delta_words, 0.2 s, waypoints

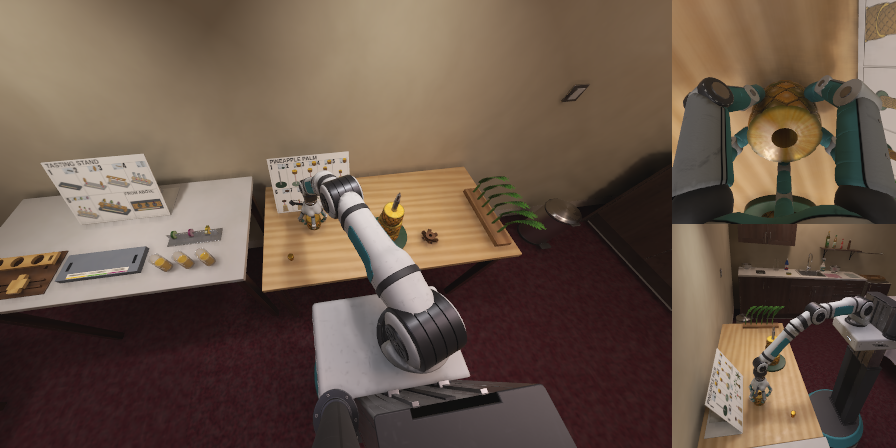R -117 973 676, 0 100 0, 89 0 45, 74, tips 0 -46 146, 45 -14 146, 27 36 146, -26 36 147, -43 -14 146. Base. Camera 1786, 0 83 55, 100 0 0

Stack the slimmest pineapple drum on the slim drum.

R up 24 close 15t500518495i474508491m485480492r515480491l523508492
